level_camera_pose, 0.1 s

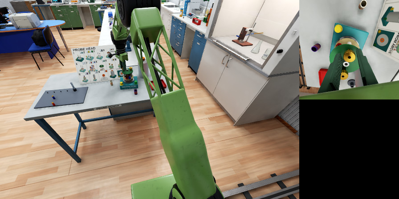R -208 521 902, 0 100 0, -61 0 79, 33. Base. Camera 679, 0 69 73, 100 0 0
R448630476500600500439500579033 B500500500

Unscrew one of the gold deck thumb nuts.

R448630476500600500468500595033
